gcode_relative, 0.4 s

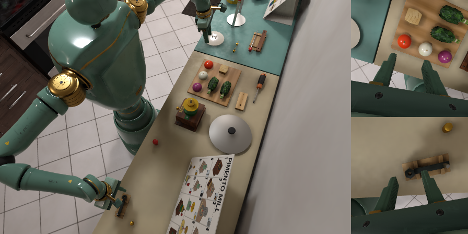R 341 -489 60, 23 4 -97, 16 -99 0, 42. L 390 353 238, 23 3 -97, 14 -99 0, 46. Base. Camera 619 -411 940, -23 37 -90, 90 44 -5

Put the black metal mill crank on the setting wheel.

T1 G91 G1 X5.2 Y0.5 Z-23.4 A-0.2 B-0.2 C0.5 S41.7
